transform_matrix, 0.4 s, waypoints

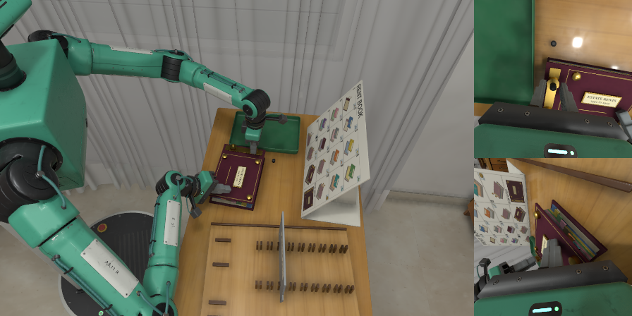R 522 -110 65, 81 11 -57, -57 -8 -82, 0. L 658 32 82, -1 0 -100, -45 -89 0, 28. Base. Camera 436 -737 1014, 12 61 -78, 97 -23 -3
right matrix: 0.140 -0.565 0.813 0.522 -0.990 -0.082 0.113 -0.110 0.002 -0.821 -0.571 0.065; gripper: 0.000
left matrix: 0.895 -0.446 -0.009 0.658 -0.446 -0.895 0.000 0.032 -0.008 0.004 -1.000 0.082; gripper: 0.028
base: 0.000 0.000 0.000

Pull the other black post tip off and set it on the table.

right matrix: 0.148 -0.575 0.805 0.522 -0.989 -0.094 0.115 -0.111 0.009 -0.813 -0.582 0.063
left matrix: 0.900 -0.436 -0.001 0.658 -0.436 -0.900 0.003 0.032 -0.002 -0.002 -1.000 0.082; gripper: 0.000
base: 0.000 -0.001 0.000
